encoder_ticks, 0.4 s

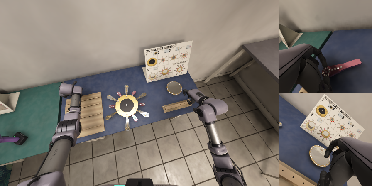R joints -6 33 121 33 -66 3, 470 -350 134, 13 4 -99, 96 25 13, 20, tips 16 22 108, 23 71 109, 5 43 74, -11 40 66, -27 38 60. L joints 35 23 38 -17 -58 71, 553 610 11, 0 1 -100, -27 -96 -1, 12, tips 15 -27 109, 22 -63 109, 5 -44 63, -12 -41 57, -28 -39 52. Torso joints 634. Base. Head 0 66. Camera 219 0 786, 41 0 -91, 0 -100 0
1983,2425,3425,2429,1301,2080,20,16,22,108,23,71,109,5,43,74,-11,40,66,-27,38,60,2442,2311,2475,1859,1393,2850,12,15,-27,109,22,-63,109,5,-44,63,-12,-41,57,-28,-39,52,634,0,0,2048,2049,2798

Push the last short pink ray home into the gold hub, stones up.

1982,2427,3426,2429,1302,2081,20,16,22,109,23,71,109,5,44,73,-12,41,65,-27,38,60,2386,2329,2657,1903,1264,2816,0,18,-44,101,21,-46,101,5,-45,62,-12,-42,56,-28,-40,51,634,0,0,2048,2048,2798
